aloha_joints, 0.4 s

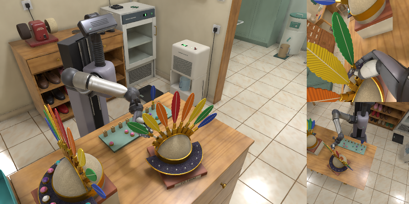R joints 160 44 15 99 73 59 25, 588 -395 197, 96 -19 -22, -29 -70 -65, 2, tips 13 29 104, 13 50 105, 5 38 53, -9 35 47. Torso joints 530. Base. Camera 892 -985 839, -35 73 -58, 90 43 -1
[2.793, 0.773, 0.266, 1.720, 1.276, 1.023, 0.430, 0.03, 0.013, 0.029, 0.104, 0.013, 0.050, 0.105, 0.005, 0.038, 0.053, -0.009, 0.035, 0.047, 0.530, 0.000, 0.000, 0.000]

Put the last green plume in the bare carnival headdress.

[2.761, 0.742, 0.271, 1.722, 1.260, 1.040, 0.472, 0.00, 0.015, 0.041, 0.100, 0.015, 0.039, 0.101, 0.005, 0.038, 0.053, -0.009, 0.036, 0.047, 0.530, 0.000, 0.000, 0.000]
